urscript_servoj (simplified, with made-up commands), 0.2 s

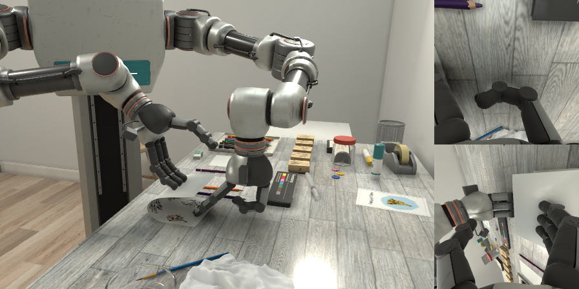R joints 70 14 -80 99 -136 56 37, 544 153 113, 46 60 -65, -40 -52 -76, 100, tips 0 -60 145, 23 58 147, 0 58 147, -23 58 147. L joints 76 38 -90 73 -99 79 89, 616 254 -1, 1 2 -100, 60 80 2, 63, tips 0 -24 97, 23 -105 127, 0 -105 127, -23 -105 127. Torso joints 612. Base. Camera 1244 -18 359, -91 29 -28, 30 95 1
right: servoj([1.2285, 0.2406, -1.4012, 1.7287, -2.3669, 0.9708, 0.6487])
right: rq_move(53)
right: set_thumb([0.000, -0.060, 0.145])
right: set_index([0.023, 0.058, 0.147])
right: set_middle([0.000, 0.058, 0.147])
right: set_ring([-0.023, 0.058, 0.147])
left: servoj([1.3281, 0.6645, -1.5782, 1.2779, -1.7300, 1.3709, 1.5535])
left: rq_move(127)
left: set_thumb([0.000, -0.024, 0.097])
left: set_index([0.023, -0.105, 0.127])
left: set_middle([0.000, -0.105, 0.127])
left: set_ring([-0.023, -0.105, 0.127])
set_torso([0.612])
set_base([0.000, 0.000, 0.0000])

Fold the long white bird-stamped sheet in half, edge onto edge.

right: servoj([1.2282, 0.2384, -1.4033, 1.7230, -2.3652, 0.9717, 0.6445])
right: rq_move(52)
left: servoj([1.3292, 0.6611, -1.5849, 1.2826, -1.7456, 1.3688, 1.5658])
left: rq_move(130)
set_base([0.000, 0.000, 0.0003])
